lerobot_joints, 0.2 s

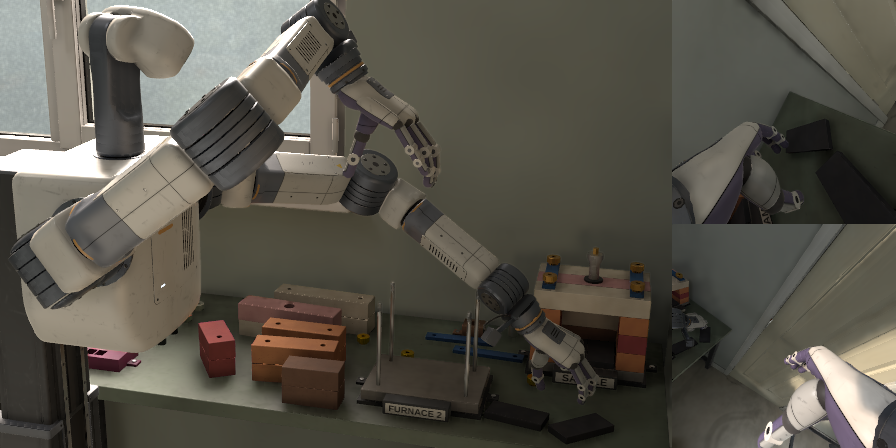R joints 126 16 -80 100 -89 100 -96, 450 26 544, 0 0 -100, 100 0 0, 96, tips 15 -12 123, 21 106 124, 4 106 125, -13 107 122, -28 104 102. L joints 80 46 -113 64 61 -25 23, 701 401 60, 10 29 -95, -95 31 -1, 64, tips 15 -7 124, 24 -87 126, 6 -86 125, -10 -40 66, -21 -39 59. Torso joints 760. Base. Camera 730 -1313 896, -25 92 -30, 97 26 0
{"right_j1.pos": 126.4, "right_j2.pos": 16.0, "right_j3.pos": -79.6, "right_j4.pos": 99.6, "right_j5.pos": -88.8, "right_j6.pos": 100.2, "right_j7.pos": -96.3, "right_grip.pos": 100, "right_thumb_x.pos": 15.0, "right_thumb_y.pos": -12.0, "right_thumb_z.pos": 123.1, "right_index_x.pos": 21.1, "right_index_y.pos": 105.7, "right_index_z.pos": 124.2, "right_middle_x.pos": 4.0, "right_middle_y.pos": 106.3, "right_middle_z.pos": 125.3, "right_ring_x.pos": -12.5, "right_ring_y.pos": 106.7, "right_ring_z.pos": 121.6, "right_little_x.pos": -28.1, "right_little_y.pos": 104.4, "right_little_z.pos": 102.2, "left_j1.pos": 79.9, "left_j2.pos": 45.7, "left_j3.pos": -113.2, "left_j4.pos": 64.2, "left_j5.pos": 61.0, "left_j6.pos": -25.0, "left_j7.pos": 22.6, "left_grip.pos": 67, "left_thumb_x.pos": 15.0, "left_thumb_y.pos": -7.1, "left_thumb_z.pos": 124.4, "left_index_x.pos": 23.8, "left_index_y.pos": -86.7, "left_index_z.pos": 125.6, "left_middle_x.pos": 6.0, "left_middle_y.pos": -86.4, "left_middle_z.pos": 125.3, "left_ring_x.pos": -9.9, "left_ring_y.pos": -40.0, "left_ring_z.pos": 66.4, "left_little_x.pos": -21.3, "left_little_y.pos": -39.1, "left_little_z.pos": 59.4, "t1.pos": 760.4, "forward.pos": 0.0, "left.pos": 0.0, "turn_left.pos": 0.0}

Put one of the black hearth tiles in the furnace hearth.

{"right_j1.pos": 126.3, "right_j2.pos": 16.1, "right_j3.pos": -79.7, "right_j4.pos": 99.6, "right_j5.pos": -88.9, "right_j6.pos": 100.1, "right_j7.pos": -96.3, "right_grip.pos": 100, "right_thumb_x.pos": 14.9, "right_thumb_y.pos": -12.0, "right_thumb_z.pos": 123.1, "right_index_x.pos": 21.1, "right_index_y.pos": 105.6, "right_index_z.pos": 124.3, "right_middle_x.pos": 3.9, "right_middle_y.pos": 106.3, "right_middle_z.pos": 125.3, "right_ring_x.pos": -12.6, "right_ring_y.pos": 106.7, "right_ring_z.pos": 121.6, "right_little_x.pos": -28.2, "right_little_y.pos": 104.3, "right_little_z.pos": 102.2, "left_j1.pos": 78.3, "left_j2.pos": 46.4, "left_j3.pos": -109.4, "left_j4.pos": 67.7, "left_j5.pos": 49.8, "left_j6.pos": -33.0, "left_j7.pos": 40.4, "left_grip.pos": 68, "left_thumb_x.pos": 15.1, "left_thumb_y.pos": -7.0, "left_thumb_z.pos": 124.4, "left_index_x.pos": 23.8, "left_index_y.pos": -86.9, "left_index_z.pos": 125.6, "left_middle_x.pos": 6.0, "left_middle_y.pos": -86.6, "left_middle_z.pos": 125.3, "left_ring_x.pos": -9.9, "left_ring_y.pos": -40.2, "left_ring_z.pos": 65.9, "left_little_x.pos": -21.3, "left_little_y.pos": -38.8, "left_little_z.pos": 59.9, "t1.pos": 760.4, "forward.pos": 0.0, "left.pos": 0.1, "turn_left.pos": 0.0}
